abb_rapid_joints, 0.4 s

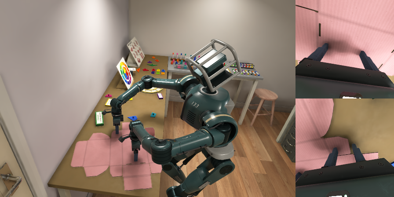R joints 83 31 -96 74 -89 76 -138, 547 -159 21, 0 9 -100, 2 -100 -9, 45. L joints 89 21 -107 96 -93 73 -103, 435 48 15, 1 0 -100, 3 -100 0, 100. Torso joints 303. Base. Camera 494 873 916, -12 -84 -52, -99 11 5
T_ROB_R: MoveAbsJ [83.1,30.6,-95.8,74.4,-89.4,76.1,-137.7], vmax, fine, tool0;
T_ROB_R: g_MoveTo 45.4;
T_ROB_L: MoveAbsJ [89.3,21.0,-106.6,96.4,-92.9,73.3,-102.5], vmax, fine, tool0;
T_ROB_L: g_MoveTo 99.9;
Set_torso [303.0];
Set_base [0.0,0.0,0.0];

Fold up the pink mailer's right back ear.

T_ROB_R: MoveAbsJ [82.3,29.1,-95.9,72.4,-89.6,75.5,-138.2], vmax, fine, tool0;
T_ROB_L: MoveAbsJ [87.7,20.8,-107.5,95.4,-94.0,71.7,-102.9], vmax, fine, tool0;
T_ROB_L: g_MoveTo 100.0;
Set_torso [301.8];
Set_base [-0.1,-0.1,0.0];
